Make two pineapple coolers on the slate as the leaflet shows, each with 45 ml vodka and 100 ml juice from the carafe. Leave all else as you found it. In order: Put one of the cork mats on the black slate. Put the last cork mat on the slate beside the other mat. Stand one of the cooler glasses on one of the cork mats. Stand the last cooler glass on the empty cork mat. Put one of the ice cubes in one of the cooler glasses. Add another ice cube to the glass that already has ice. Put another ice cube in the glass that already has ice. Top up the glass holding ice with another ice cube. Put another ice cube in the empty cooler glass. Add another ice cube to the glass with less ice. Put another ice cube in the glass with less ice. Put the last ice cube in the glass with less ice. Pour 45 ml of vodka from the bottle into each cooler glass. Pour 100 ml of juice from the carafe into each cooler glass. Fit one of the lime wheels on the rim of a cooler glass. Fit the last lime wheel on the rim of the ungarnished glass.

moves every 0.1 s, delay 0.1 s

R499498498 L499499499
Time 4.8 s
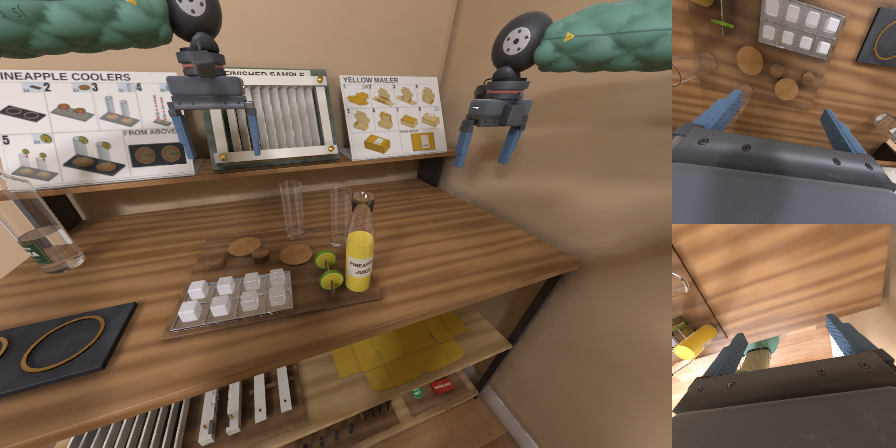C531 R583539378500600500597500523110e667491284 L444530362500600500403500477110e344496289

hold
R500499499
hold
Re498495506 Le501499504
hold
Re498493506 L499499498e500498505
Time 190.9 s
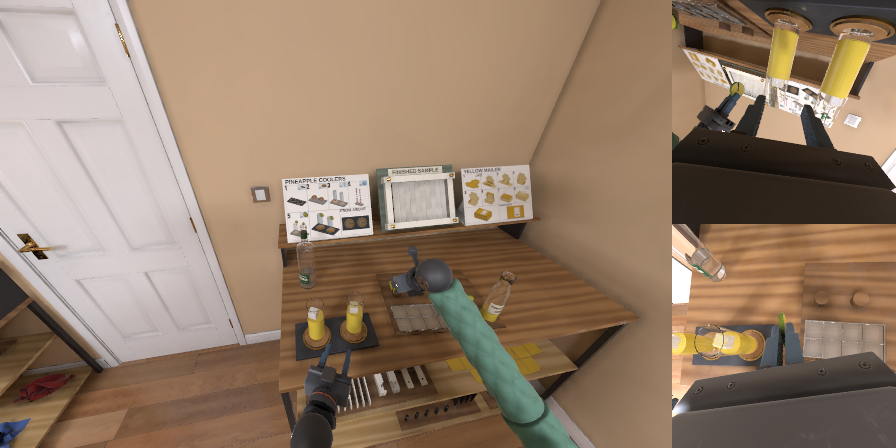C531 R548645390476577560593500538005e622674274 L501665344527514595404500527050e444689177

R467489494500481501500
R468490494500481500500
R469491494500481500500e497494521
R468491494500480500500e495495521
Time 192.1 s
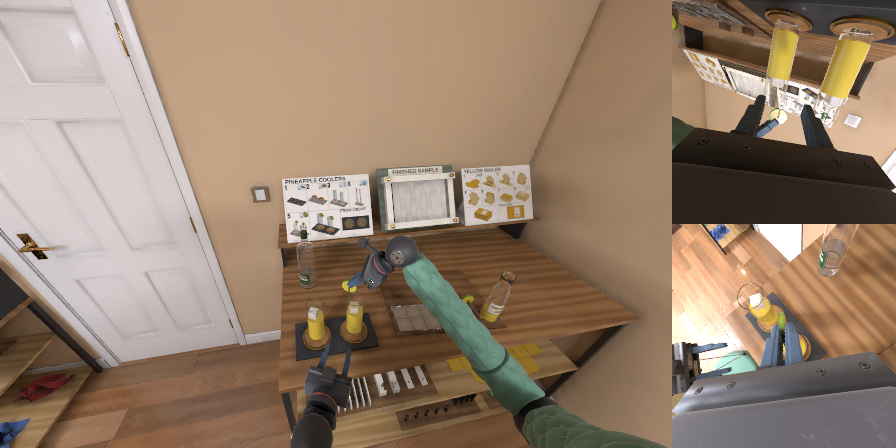C531 R509638382438577519529500596005e618666300 L501665344527514595404500527050e445689177

R470497490500481500500
R470497490500481500500e479498522
R473498490500482500500
R476500491500484500500
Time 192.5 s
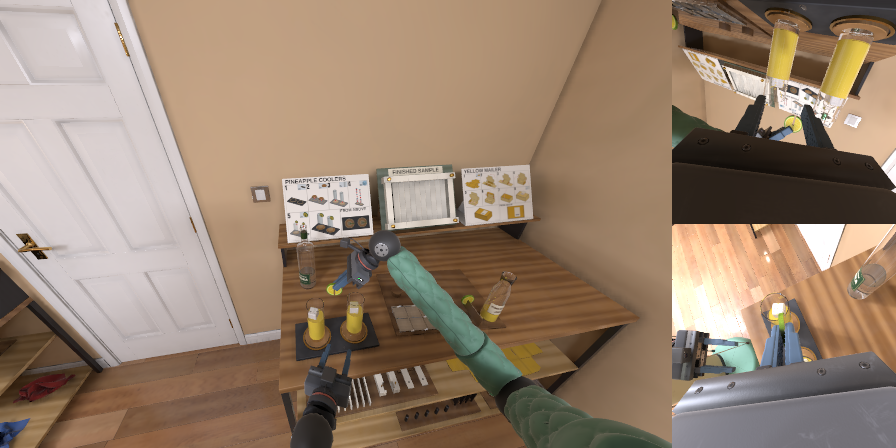C531 R496638378436577500500500600005e611664310 L501665343527514595404500527050e445689176

R484503494500489500500
R491507497500495500500
R496509497500498500500
R499509498
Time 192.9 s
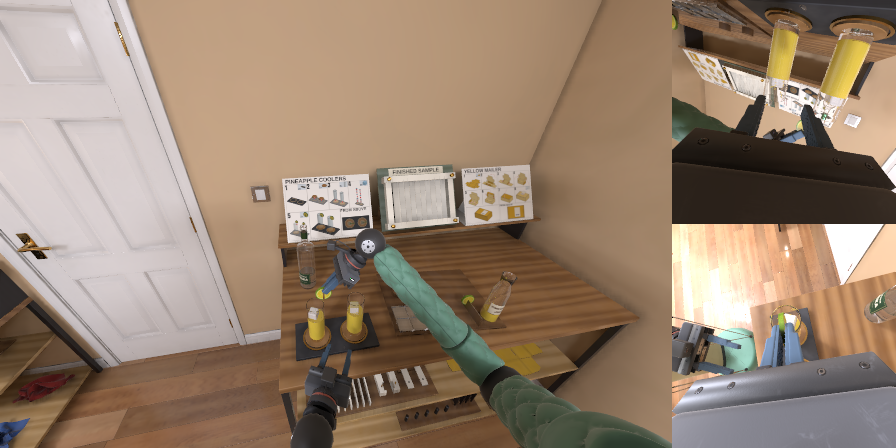C531 R489640376437577489483500599005e606664314 L502665343527514595404500527050e445689176

R499505499
R499501499
hold
R499499499
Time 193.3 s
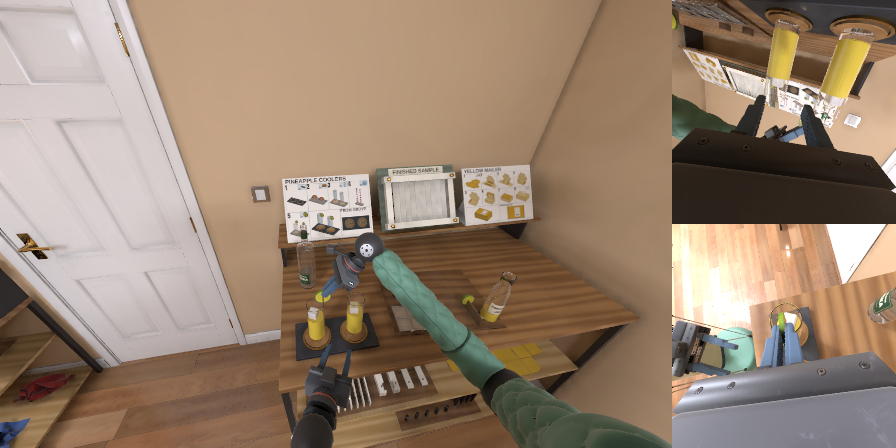C531 R489643376437577489482500598005e606664313 L502664343527514595404500527050e445689176

hold
hold
R500502499
R500505500
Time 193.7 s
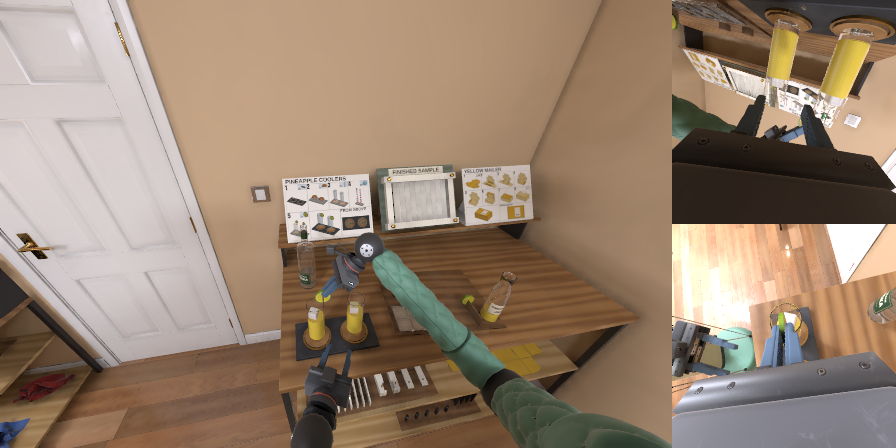C531 R489643376437577489482500598005e606664313 L502664343527514595404500527050e445689176

R500506500
R499506499
R499503498
hold
